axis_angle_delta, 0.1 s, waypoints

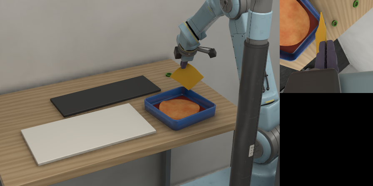R 546 -37 168, 47 -15 -87, 83 -27 50, 2. Camera -763 842 888, 78 -41 -47, -47 -88 -1

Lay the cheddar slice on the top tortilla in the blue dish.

position: -1.5 1.7 -4.4; rotation: -0.18 -0.98 -0.01 0.3; gripper: 0.0
